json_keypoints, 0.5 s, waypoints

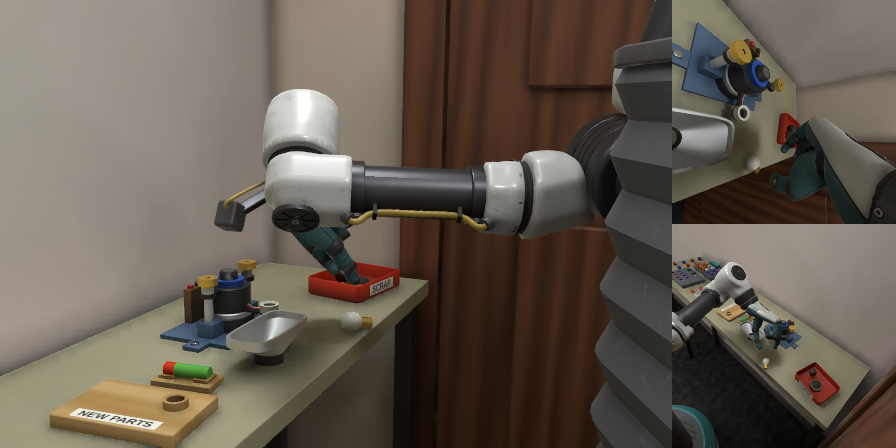R 336 -407 78, -50 -25 -83, 44 -90 0, 20, tips 15 22 124, 15 71 125, 6 43 74, -10 40 66, -22 39 60. Base. Camera 349 397 284, -1 -98 -18, -100 1 0
{"arm": {"points": [396.0, -377.4, 177.8, 326.9, -389.1, 78.3, 344.4, -424.8, 78.3], "thumb": [15.1, 22.5, 124.1], "index": [15.5, 71.2, 125.0], "middle": [6.3, 43.3, 74.4], "ring": [-10.0, 39.9, 66.2], "little": [-21.7, 39.2, 59.6]}, "base": [0.0, 0.0, 0.000]}

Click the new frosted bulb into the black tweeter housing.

{"arm": {"points": [391.0, -382.2, 120.4, 319.6, -391.8, 22.3, 335.7, -428.4, 22.3], "thumb": [15.2, 22.2, 124.1], "index": [15.4, 70.7, 125.2], "middle": [6.3, 43.3, 74.5], "ring": [-10.1, 40.1, 65.6], "little": [-21.0, 39.3, 59.3]}, "base": [0.0, -0.1, 0.000]}
